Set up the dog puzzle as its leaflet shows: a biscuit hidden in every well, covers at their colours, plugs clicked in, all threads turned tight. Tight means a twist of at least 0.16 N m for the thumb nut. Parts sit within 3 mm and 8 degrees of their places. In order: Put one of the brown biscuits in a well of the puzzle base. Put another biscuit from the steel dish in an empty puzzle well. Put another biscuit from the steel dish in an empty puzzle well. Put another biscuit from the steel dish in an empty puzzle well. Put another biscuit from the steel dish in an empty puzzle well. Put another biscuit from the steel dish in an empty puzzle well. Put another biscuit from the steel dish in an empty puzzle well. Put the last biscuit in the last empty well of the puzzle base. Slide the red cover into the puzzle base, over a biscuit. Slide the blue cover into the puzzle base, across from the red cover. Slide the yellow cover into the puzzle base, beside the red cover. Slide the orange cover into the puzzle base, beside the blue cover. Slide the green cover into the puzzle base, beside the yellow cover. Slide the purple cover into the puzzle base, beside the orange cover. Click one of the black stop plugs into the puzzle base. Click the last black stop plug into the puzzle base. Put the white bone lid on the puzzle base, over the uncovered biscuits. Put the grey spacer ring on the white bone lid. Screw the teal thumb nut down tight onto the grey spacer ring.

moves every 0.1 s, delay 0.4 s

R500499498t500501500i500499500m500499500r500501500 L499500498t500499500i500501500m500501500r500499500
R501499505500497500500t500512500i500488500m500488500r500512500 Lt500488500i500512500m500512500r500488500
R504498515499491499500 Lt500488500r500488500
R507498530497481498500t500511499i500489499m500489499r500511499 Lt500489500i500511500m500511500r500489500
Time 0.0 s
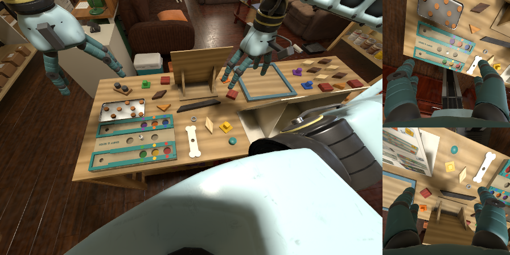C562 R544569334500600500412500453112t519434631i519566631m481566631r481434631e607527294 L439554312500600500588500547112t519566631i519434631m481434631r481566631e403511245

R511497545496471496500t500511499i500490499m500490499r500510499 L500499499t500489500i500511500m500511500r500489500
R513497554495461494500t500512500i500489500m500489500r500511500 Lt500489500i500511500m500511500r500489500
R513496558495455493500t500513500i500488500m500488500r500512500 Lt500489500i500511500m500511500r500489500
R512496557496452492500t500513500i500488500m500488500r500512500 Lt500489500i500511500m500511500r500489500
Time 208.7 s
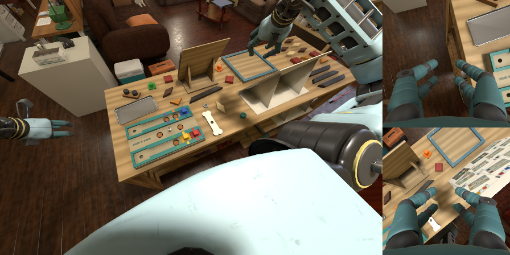C562 R572568368512588545596501471032t519476631i519524631m481524631r481475631e612552292 L377608302493590542599500517032t519524631i519477631m481476631r481524631e378542204

R581501481502514497500
R577500482502512498500
R571500484501511498500
R559500486501508498500
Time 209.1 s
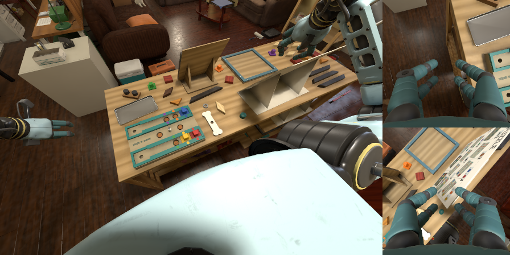C562 R599567364521586546589502455032t519476631i519524631m481524631r481475631e615561280 L377609302493591542599500517032t519524631i519477631m481476631r481524631e378542204

R545500489501506498500
R529499492500504498500
R515499495
hold
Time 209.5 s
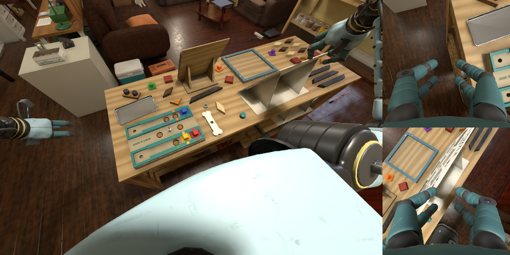C562 R622568359527586544583502445032t519476631i519524631m481524631r481475631e616565273 L377609302493591542599500517032t519524631i519477631m481476631r481524631e378542204

hold
hold
hold
hold
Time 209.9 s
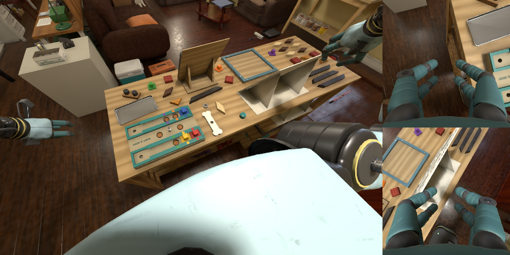C562 R630568357530585543582500442032t519476631i519524631m481524631r481475631e616565271 L377609302493591542599500517032t519524631i519477631m481476631r481524631e378542204

hold
R499499498
hold
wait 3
B498497504
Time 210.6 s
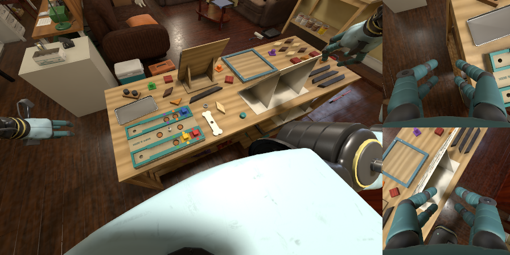C562 R630568357530585543582500442032t519476631i519524631m481524631r481475631e616565271 L377609302493591542599500517032t519524631i519477631m481476631r481524631e378542204

B494492511
B489487518
B486482525
B482476531
B479471538
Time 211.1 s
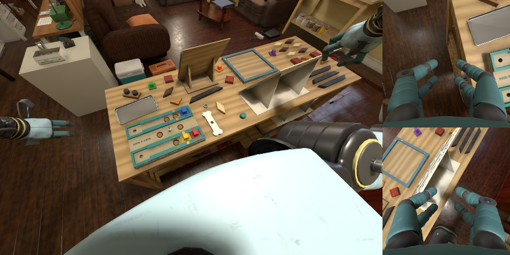C562 R630567357531585543582500442032t519476631i519524631m481524631r481475631e617565270 L377609302493591542599500517032t519524631i519477631m481476631r481524631e379542204

B475466544
B472462550
B470458555
B468454560
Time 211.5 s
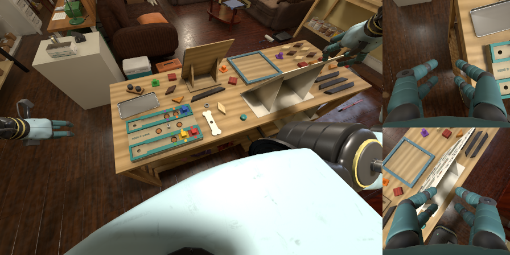C562 R630567357530585543582500442032t519476631i519524631m481524631r481475631e617565271 L377609302493590542599500517032t519524631i519477631m481476631r481524631e378542204

B465450565
B463448569
B462445572
B460443574
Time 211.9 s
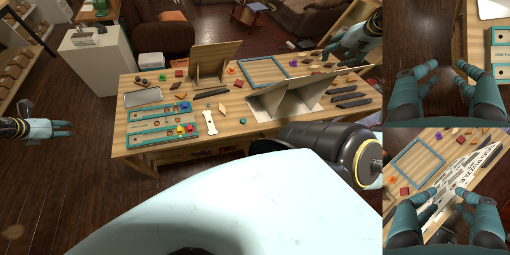C562 R630567357530585543582500442032t519476631i519524631m481524631r481475631e617565271 L377609302493590542599500517032t519524631i519477631m481476631r481524631e378542204

B459441576
B459440577
B459440578
B459440578
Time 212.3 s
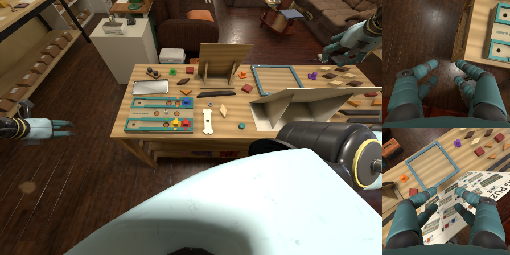C562 R630567357530585543582500442032t519476631i519524631m481524631r481475631e617565271 L377609302493590542599500517032t519524631i519477631m481476631r481524631e378542205

B459441577
B460442576
B461443574
B462445571
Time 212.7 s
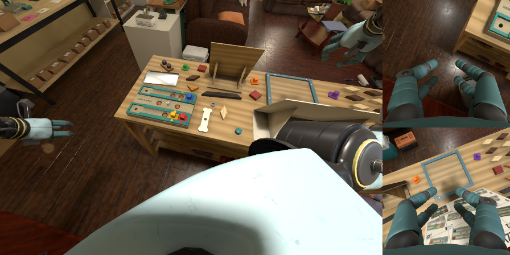C562 R630568357530585543582500442032t519476631i519524631m481524631r481475631e616565271 L377609302493590542599500517032t519524631i519477631m481476631r481524631e378542205

B463448567
B465451563
B468455559
B471459555
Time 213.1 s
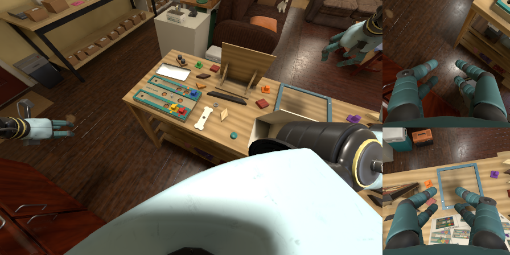C562 R630568357530585543582500442032t519476631i519524631m481524631r481475631e616565271 L377609302493590542599500517032t519524631i519477631m481476631r481524631e378542205

B473463549
B476467543
B479472537
B483477531
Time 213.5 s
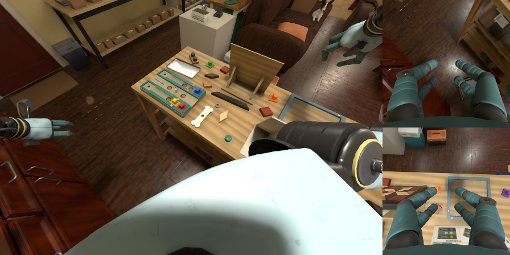C562 R630568357530585543582500442032t519476631i519524631m481524631r481475631e615565271 L376608302493590542599500517032t519524631i519477631m481476631r481524631e377542205

B487482524
B491488517
B494493509
hold
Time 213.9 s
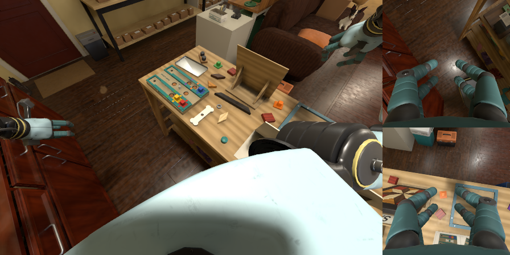C562 R629568357530585543582500442032t519476631i519524631m481524631r481475631e615565271 L376608302492590542599500517032t519524631i519477631m481476631r481524631e377542205

hold
hold
hold
hold
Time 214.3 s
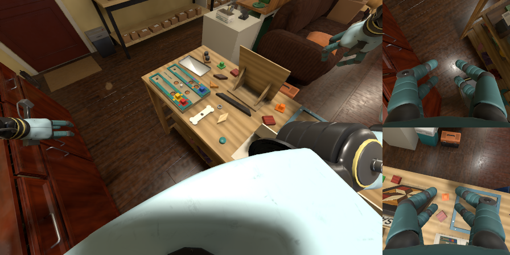C562 R629568357530585543582500442032t519476631i519524631m481524631r481475631e616565271 L376609302493590542599500517032t519524631i519477631m481476631r481524631e377542204

hold
hold
hold
hold
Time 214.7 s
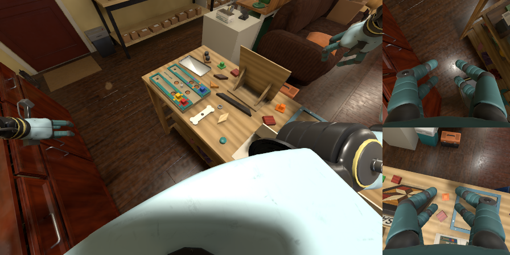C562 R630568357530585543582500442032t519476631i519524631m481524631r481475631e616565271 L377609302493591542599500517032t519524631i519477631m481476631r481524631e378542204

Re501497498
Re504488491
Re507475485
Re508467481
Re506466483
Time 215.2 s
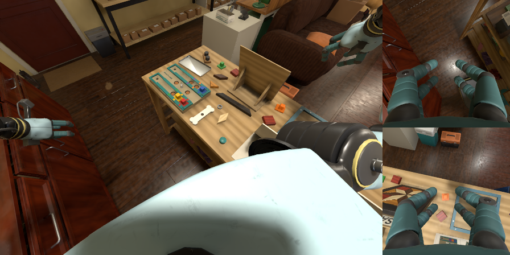C562 R630568357530585543582500442032t519476631i519524631m481524631r481475631e616565271 L377609302493591542599500517032t519524631i519477631m481476631r481524631e378542204

Re504465484
hold
Re500458484 Le500499501
Re498452484
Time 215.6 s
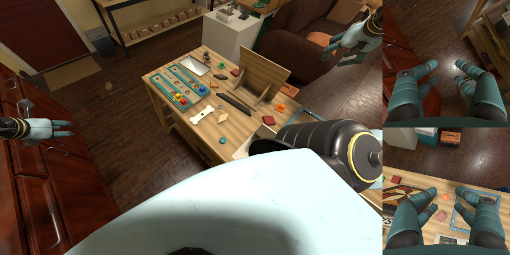C562 R630568357531585543581500442032t519476631i519524631m481524631r481475631e618555265 L377608302493591542599500517032t519524631i519477631m481476631r481524631e378542204

Re495446485
Re491449489
Re488450492
Re485451494
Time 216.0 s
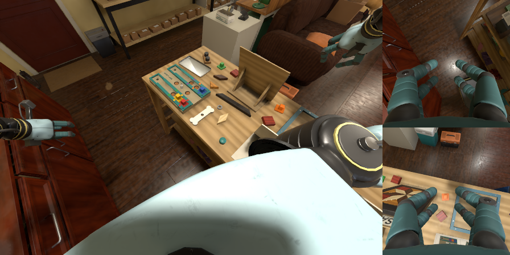C562 R630569357530585543581500442032t519476631i519524631m481524631r481475631e619544260 L377610302493591542599500517032t519524631i519477631m481476631r481524631e378542204

Re482450497
Re478450500
Re475451504
R499498499e478462505
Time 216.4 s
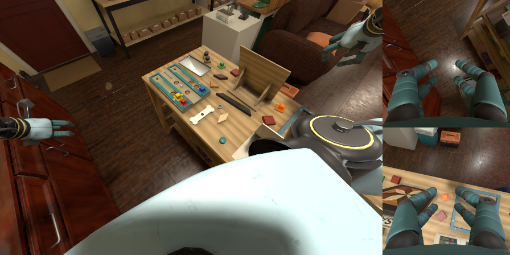C562 R630568357531585542581500442032t519476631i519524631m481524631r481475631e616526257 L377608302493591542599500517032t519524631i519477631m481476631r481524631e378542204

Re486477504
hold
hold
hold
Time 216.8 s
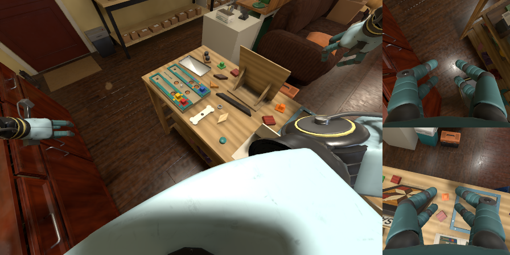C562 R630568357531585542581500442032t519476631i519524631m481524631r481475631e608510258 L377609302493591542599500517032t519524631i519477631m481476631r481524631e378542204

hold
hold
R500500498500506500500e501501503
R501502497500514500500
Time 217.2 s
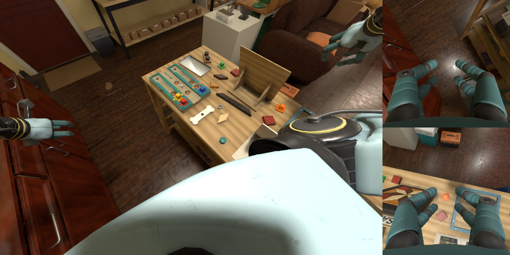C562 R630568357530585543581500442032t519476631i519524631m481524631r481475631e607508258 L377609302493591542599500517032t519524631i519477631m481476631r481524631e378542204

R502505497499526501500
R502508496499536501500
R502509496499543501500
R502510495499547501500
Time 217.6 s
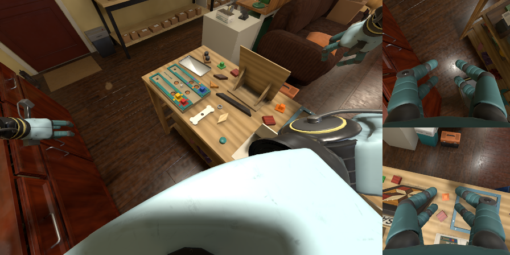C562 R630568357532585542579500439032t519476631i519524631m481524631r481475631e607507259 L377609302493591542599500517032t519524631i519477631m481476631r481524631e378542204

R502511494500548502500
R501512493500549502500
R501512493500549502500
R500512493500550501500
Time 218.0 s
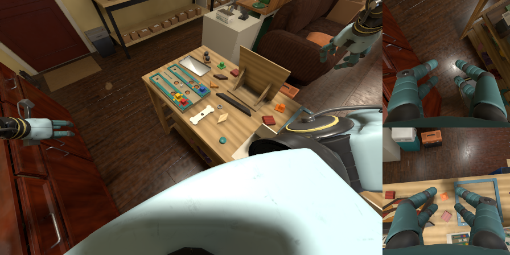C562 R631570356544586525549500413032t519476631i519524631m481524631r481475631e603503270 L377609302493591542599500517032t519524631i519477631m481476631r481524631e378542204

R499512493500550501500
R499512493501549502500
R499512493501549502500
R498512493501549502500
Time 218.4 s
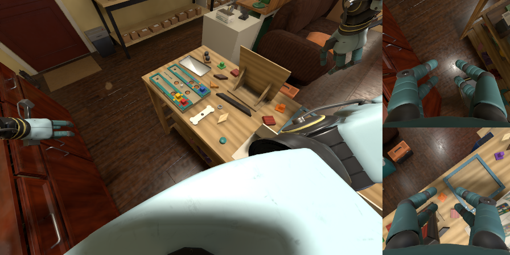C562 R632575353548587497493500400032t519476631i519524631m481524631r481475631e600504283 L377609302493591542599500517032t519524631i519477631m481476631r481524631e378542204

R498513493501549501500
R497513494502549501500
R497513495502549500500
R497512495502549501500
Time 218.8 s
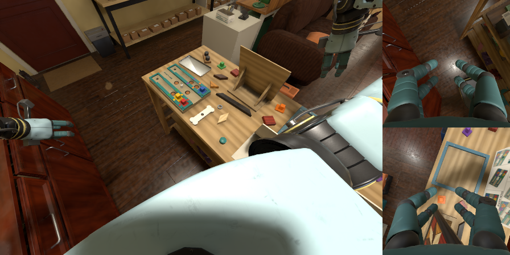C562 R631579351537588472440500420032t519476631i519524631m481524631r481475631e599511294 L377609302493591542599500517032t519524631i519477631m481476631r481524631e378542204

R497512496502549500500
R497512496502549500500
R497512497502549500500
R497513497501549500500
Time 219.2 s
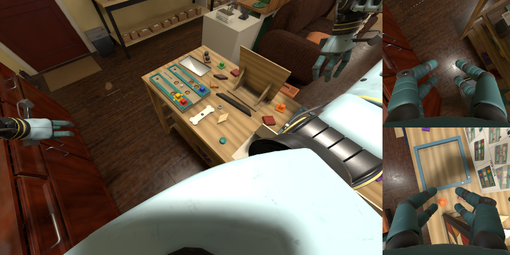C562 R630583349516589458406500466032t519476631i519524631m481524631r481475631e599519301 L377609302493591542599500517032t519524631i519477631m481476631r481524631e378542204

R497516499501549500500
R497519501500549500500
R497524505500549501500
R498528507499549501500
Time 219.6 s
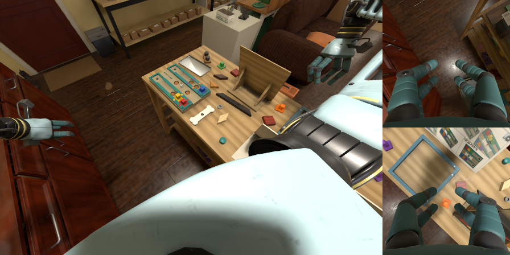C562 R628588348491590458403500523032t519476631i519524631m481524631r481475631e601526303 L377609302493591542599500517032t519524631i519477631m481476631r481524631e378542204

R499534510499549502500
R499537511499549503500
R500542513499549504500
R500545514500549504500
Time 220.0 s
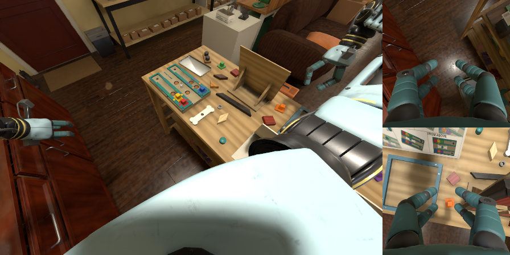C562 R627595350469590470431500572032t519476631i519524631m481524631r481475631e604533302 L377609302493591542599500517032t519524631i519477631m481476631r481524631e378542204

R501548515501549504500
R502550515501548504500
R503548514502545504500
R503546512502539503500r500501500
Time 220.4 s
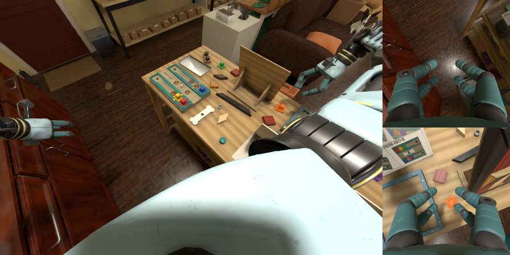C562 R626608355454588490480501598032t519476631i519524631m481524631r481475631e607541300 L377609302493591542599500517032t519524631i519477631m481476631r481524631e378542204

R503538508502530502500
R502530505502520501500
R501519502501511500500
hold
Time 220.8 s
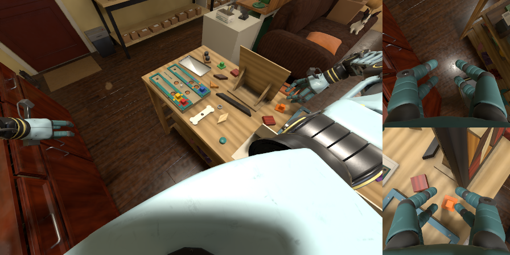C562 R626624361452586517534501594032t519476631i519524631m481524631r481475631e608545298 L377609302493591542599500517032t519524631i519477631m481476631r481524631e378542204

hold
hold
hold
hold
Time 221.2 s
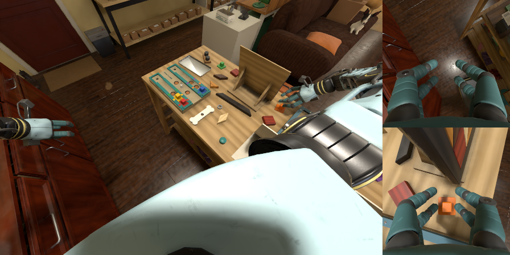C562 R627634363455585528554501584032t519476631i519524631m481524631r481476631e609548297 L377609302493591542599500517032t519524631i519477631m481476631r481524631e378542204

hold
R500499498501500500500
R501501497
R501506497
R501512498
R500515499
